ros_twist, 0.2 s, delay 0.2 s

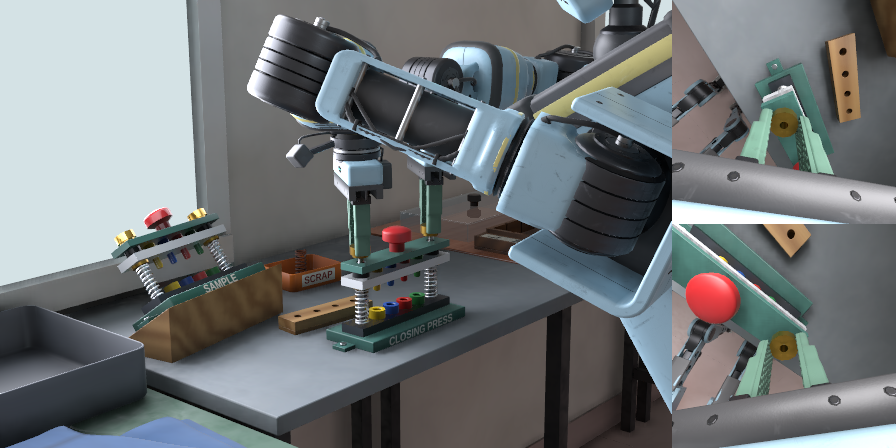R 458 -137 143, 0 2 -100, 66 -75 -2, 27. L 489 17 142, -1 -1 -100, 67 -74 0, 27. Base. Camera -260 1271 518, 52 -82 -23, -85 -53 -2

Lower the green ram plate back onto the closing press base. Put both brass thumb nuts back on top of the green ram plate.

right_twist: {linear: {x: 0.000, y: 0.000, z: 0.000}, angular: {x: 0.00, y: 0.00, z: 0.00}}
right_gripper: {position: 0.000}
left_twist: {linear: {x: -0.001, y: -0.001, z: -0.002}, angular: {x: 0.00, y: 0.00, z: 0.00}}
left_gripper: {position: 0.000}
cmd_vel: {linear: {x: 0.000, y: 0.000}, angular: {z: 0.00}}
